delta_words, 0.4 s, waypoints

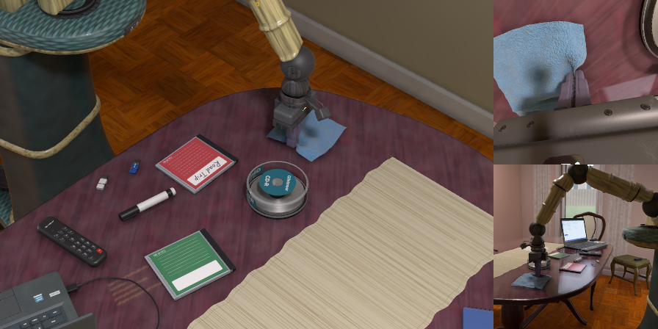R 107 1311 1396, -1 100 -2, -56 -2 -83, 2. Camera 1328, 0 71 71, 100 0 0

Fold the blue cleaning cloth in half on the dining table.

R right 19 up 40 away 28 tipnear 11 tipleft 7 close 1
